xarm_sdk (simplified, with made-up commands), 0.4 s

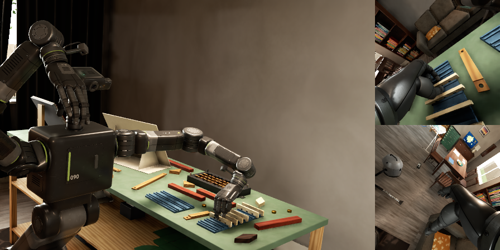R 422 -272 1362, 0 0 -100, 100 0 0, 96, tips 15 -12 123, 21 106 124, 4 106 125, -13 107 122, -28 104 102. L 404 435 895, 0 -8 -100, 4 100 -8, 7, tips 15 -31 124, 15 -63 126, 6 -43 75, -10 -40 66, -21 -39 60. Base. Camera 1371 -877 1572, -66 73 -19, 73 68 7
right.set_servo_cartesian([422.3, -272.2, 1361.9, -179.8, 0.0, 90.0])
right.set_gripper_position(850)
right.move_thumb(14.9, -12.1, 123.0)
right.move_index(21.1, 105.7, 124.2)
right.move_middle(3.9, 106.3, 125.3)
right.move_ring(-12.5, 106.7, 121.6)
right.move_little(-28.2, 104.4, 102.2)
left.set_servo_cartesian([404.5, 434.8, 895.3, -175.4, 0.0, 177.7])
left.set_gripper_position(65)
left.move_thumb(14.6, -30.7, 124.4)
left.move_index(15.1, -62.9, 125.7)
left.move_middle(6.4, -43.2, 74.7)
left.move_ring(-10.1, -40.5, 66.0)
left.move_little(-21.1, -38.9, 59.6)
base.move(0.0, 0.0, 0.0)

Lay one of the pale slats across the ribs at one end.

right.set_servo_cartesian([422.2, -272.1, 1361.9, -179.8, 0.0, 90.0])
right.move_thumb(14.9, -12.0, 123.1)
left.set_servo_cartesian([404.5, 434.9, 895.4, -175.4, 0.0, 177.7])
left.set_gripper_position(2)
left.move_thumb(15.3, -39.6, 124.5)
left.move_index(17.0, -52.3, 125.8)
left.move_middle(6.4, -43.1, 74.6)
left.move_ring(-10.1, -40.6, 65.5)
left.move_little(-21.3, -39.0, 59.4)
